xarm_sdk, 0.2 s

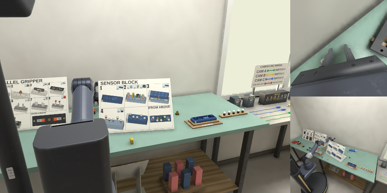R 832 -107 32, 51 -22 -83, -38 -92 0, 35. Base. Camera -549 -29 586, 89 -28 -35, -31 -95 -1
arm.set_servo_cartesian([832.3, -107.2, 32.4, 179.7, -33.9, -22.4])
arm.set_gripper_position(274)
base.move(0.0, 0.0, 0.0)

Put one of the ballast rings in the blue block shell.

arm.set_servo_cartesian([832.2, -107.3, 32.4, 179.9, -34.0, -22.5])
arm.set_gripper_position(323)
base.move(0.1, 0.0, 0.0)
